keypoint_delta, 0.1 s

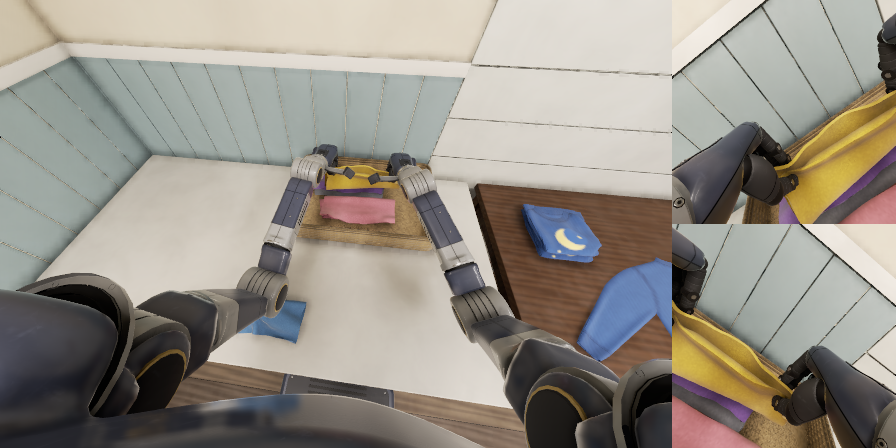R 184 530 575, -3 90 43, 6 -42 90, 5, tips 16 32 124, 22 51 126, 4 53 125, -13 48 121, -27 49 109. L -7 529 613, 15 90 40, -18 43 -89, 4, tips 17 -27 124, 22 -46 124, 4 -47 126, -12 -47 122, -27 -49 109. Base. Head 8 55. Camera 662, 0 82 57, 100 0 0

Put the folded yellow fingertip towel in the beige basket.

R500506501501498505501502496t501515495i498488495m500496498r500500500l500500500 L502504512502498505500502497t500487496i499506497m500503498r500500500l500500500 B500500500 E500500
